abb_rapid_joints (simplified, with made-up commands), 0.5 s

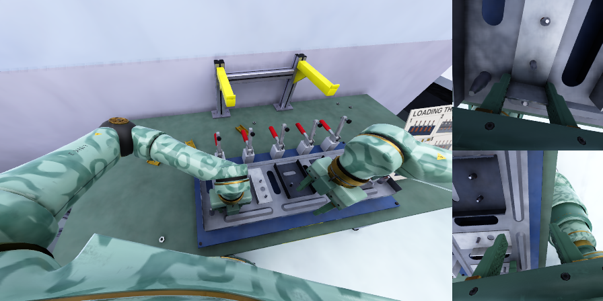R joints 78 59 -84 133 -124 98 102, 323 -191 173, -11 17 -98, -86 -52 0, 62. L joints 73 18 -100 120 -151 105 92, 290 29 80, 1 0 -100, 35 -94 0, 50. Torso joints 361. Base. Head 10 52. Camera 131 13 591, 61 11 -79, 17 -98 0
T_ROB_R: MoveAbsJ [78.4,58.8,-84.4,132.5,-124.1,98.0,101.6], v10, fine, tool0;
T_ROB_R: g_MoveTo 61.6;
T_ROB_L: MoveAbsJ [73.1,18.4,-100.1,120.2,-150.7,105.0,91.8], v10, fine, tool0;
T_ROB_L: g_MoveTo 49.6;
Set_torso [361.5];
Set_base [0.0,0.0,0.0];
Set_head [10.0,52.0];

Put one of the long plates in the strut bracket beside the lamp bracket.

T_ROB_L: MoveAbsJ [73.1,18.6,-99.7,119.8,-150.0,104.9,91.3], v10, fine, tool0;
T_ROB_L: g_MoveTo 61.6;
